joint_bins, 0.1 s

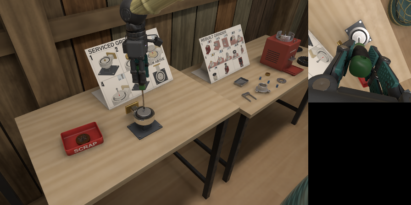R joints 138 -9 31 81 -17 -61 159, 776 124 267, -3 -3 -100, -86 51 1, 31. Torso joints 656. Camera 78 317 704, 74 -26 -62, -34 -94 -2

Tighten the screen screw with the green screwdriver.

126 132 135 129 117 126 91 49 128
